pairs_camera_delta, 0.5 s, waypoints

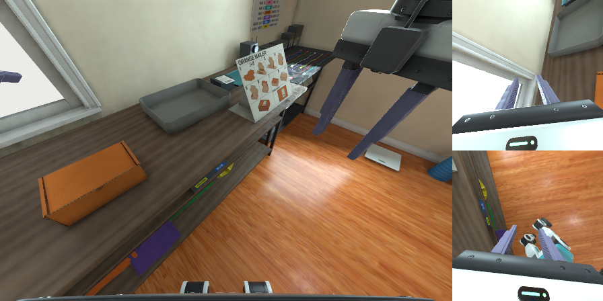R 200 -21 270, 0 68 73, 50 64 -59, 60. L -547 -198 360, -17 -35 92, 72 59 36, 50. Base. Head 0 47. Camera 1277, 0 -68 -73

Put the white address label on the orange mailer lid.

R: position x=+0 y=+1 z=+0 rotation rx=+0.2 ry=-0.1 rz=+0.0 | L: position x=+0 y=+0 z=+0 rotation rx=-0.1 ry=+0.0 rz=+0.0 | base forward=+107 left=-16 turn_left=-17.0 | head pan=-0.1 tilt=-0.1
